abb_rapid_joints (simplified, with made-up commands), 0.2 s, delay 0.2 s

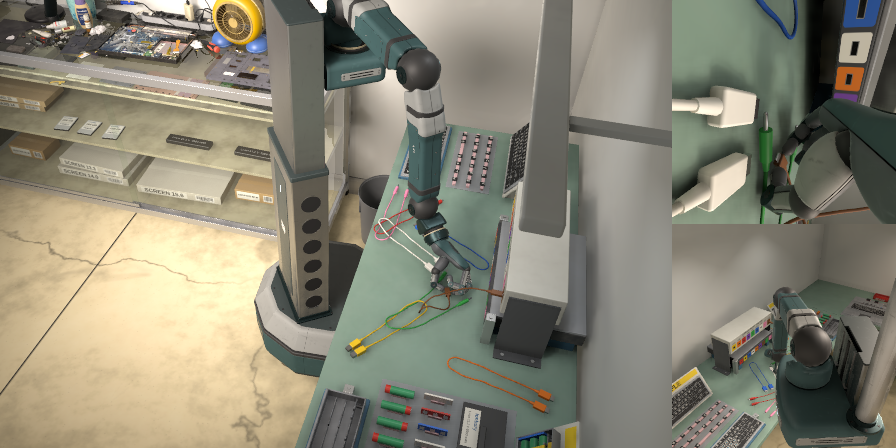R joints 82 86 86 -49 -59, 120 -598 2, -45 -56 -70, 78 -63 0, 9, tips 17 29 106, 18 64 108, 6 43 74. Torso joints 858. Base. Camera -495 -1496 1255, 24 68 -69, 95 -33 0
MoveAbsJ [82.2,86.4,86.1,-48.5,-59.3], v10, fine, tool0;
g_MoveTo 9.3;
Set_thumb [17.3,29.2,106.4];
Set_index [17.9,63.5,107.8];
Set_middle [6.4,43.4,74.4];
Set_torso [858.4];
Set_base [0.0,0.0,0.0];

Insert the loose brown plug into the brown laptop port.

MoveAbsJ [82.0,86.7,85.6,-48.3,-59.2], v10, fine, tool0;
g_MoveTo 1.3;
Set_thumb [17.3,33.9,106.4];
Set_index [18.0,55.5,107.9];
Set_middle [5.7,44.0,74.6];
